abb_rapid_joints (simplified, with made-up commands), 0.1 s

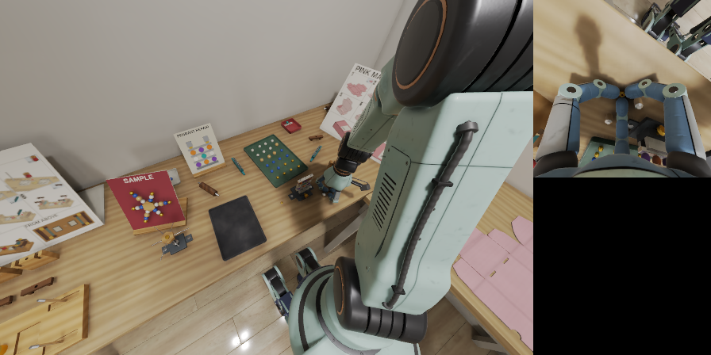R joints 38 12 135 16 25 -142, 238 -203 -1, 0 0 -100, -1 100 0, 11, tips 0 -13 132, 12 7 132, -12 7 132. Torso joints 166. Base. Head -28 55. Camera 44 176 605, 51 -27 -82, -47 -88 0
MoveAbsJ [37.6,11.5,135.3,15.8,25.3,-142.3], v10, fine, tool0;
g_MoveTo 10.6;
Set_thumb [0.0,-12.9,132.4];
Set_index [11.8,6.5,132.4];
Set_middle [-11.8,6.6,132.4];
Set_torso [166.3];
Set_base [0.0,0.0,0.0];
Set_head [-27.9,55.1];

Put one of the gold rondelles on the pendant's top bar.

MoveAbsJ [37.6,11.7,135.3,15.9,25.2,-142.3], v10, fine, tool0;
g_MoveTo 2.7;
Set_thumb [0.0,-8.8,132.4];
Set_index [7.7,4.5,132.4];
Set_middle [-7.8,4.6,132.4];
